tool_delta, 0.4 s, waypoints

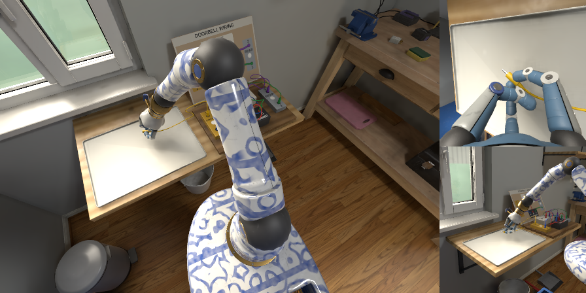R -312 651 503, -54 84 7, 84 54 3, 17, tips 0 29 102, 11 2 137, -11 2 137. Base. Camera 1539, 0 84 55, 100 0 0

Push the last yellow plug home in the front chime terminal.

R535509395486534463485t500500500i487499493m513498493 B500500500
